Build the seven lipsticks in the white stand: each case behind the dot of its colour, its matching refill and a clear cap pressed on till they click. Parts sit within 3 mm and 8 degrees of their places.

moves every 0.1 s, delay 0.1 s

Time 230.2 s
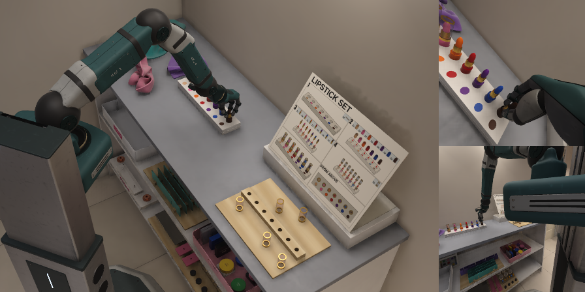C545 R513833624503600502574496567007t516536624i524556625m506559625e457707570

Rt502525490i498489496m500487494
R500508499
hold
Rt500519493i498492497m499490496
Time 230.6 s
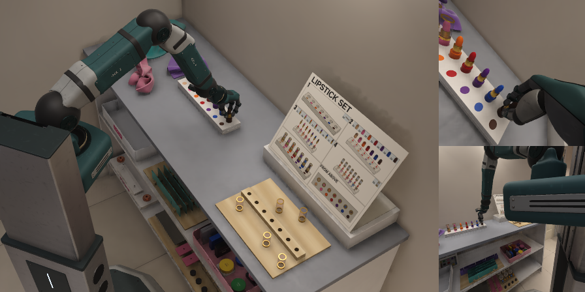C545 R513833624504600503574495567006t517537624i525556625m506559624e458707570

R499504500t500507498i499497499m499497499
R499500499t500499500i500501500m500501500
R499499499t500497500i500503500m500503500
R499497500t500495500i500505500m500505500
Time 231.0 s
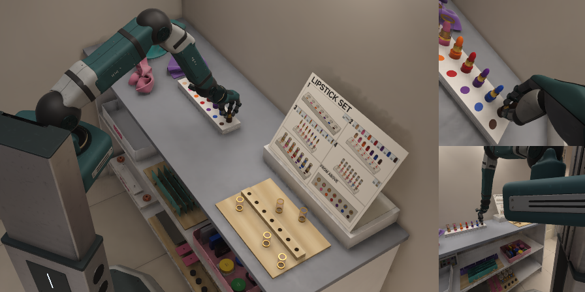C545 R513833623503600502574496567009t517535624i525557625m506560625e457707570

R500492500t499491500i500510500m500509500
R500485500i499509500m501507500
R500475500t499496500i499505500m501502500
R500468496t499499500
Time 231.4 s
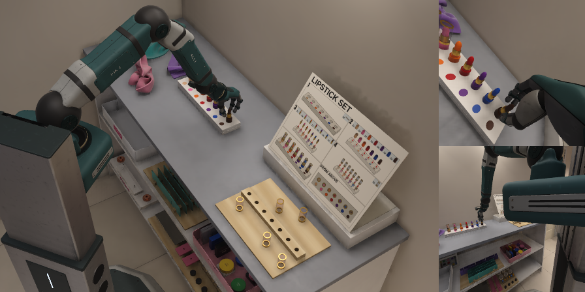C545 R513829623503600502574496567026t516527624i524567625m506569625e457704569

R502469481500503500500
R504476463500506501500
R505486451500508501500
R506496446499509501500
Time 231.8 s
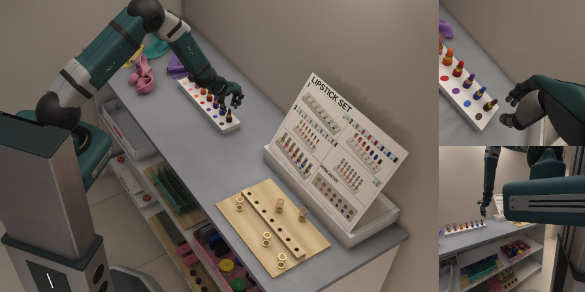C545 R513817613503600502578496562026t515526624i524567625m507567625e454693563

R506504444499509501500
R506506444499510501500
R506507443499511501500
R506507443500511500500
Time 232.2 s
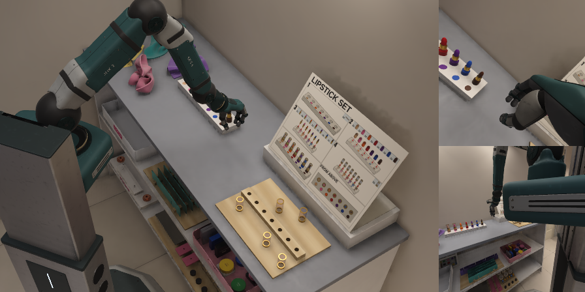C545 R515818590502600501586498551026t515526624i524567625m507567625e457688553

R506507443499511500500
R507507443499511501500
R507507442499512501500
R506507442500512501500
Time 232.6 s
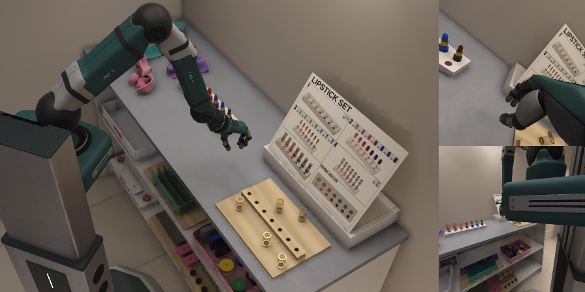C545 R517821567501600501593498536026t515526624i524567625m507567625e461687543

R506507443500512501500
R506507442499513500500
R506507442499513500500
R506507444499512501500
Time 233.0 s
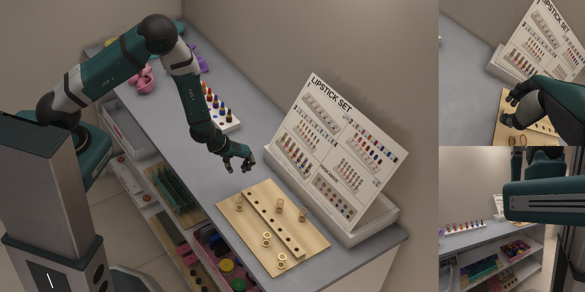C545 R519824544501600500598499518026t515526624i524567625m507567625e465688532

R505506452499511501500
R504506462500509500500
R502506476
R501506487499502500500
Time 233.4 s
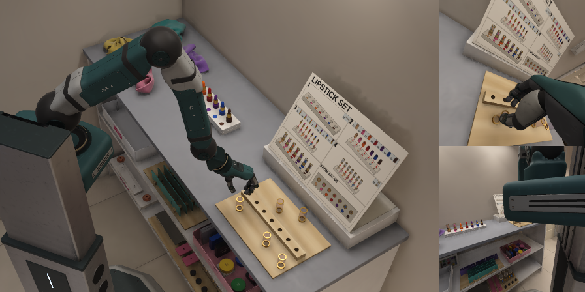C545 R520827527500600501600500504026t515526624i524567625m507567625e467689521

R501505495
hold
hold
R499500499
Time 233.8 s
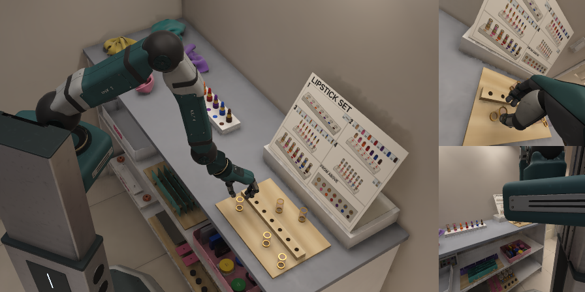C545 R521828525500600500600500503026t515526624i524567625m507567625e469691520

hold
hold
R500506500
R500512500
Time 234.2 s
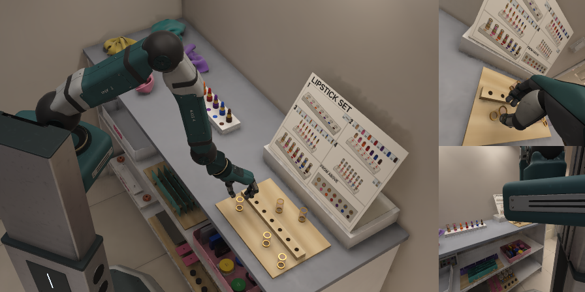C545 R520829525500600500600500503026t515526624i524567625m507567625e469691519

R500514500
R500513500
R500509500
R500505500
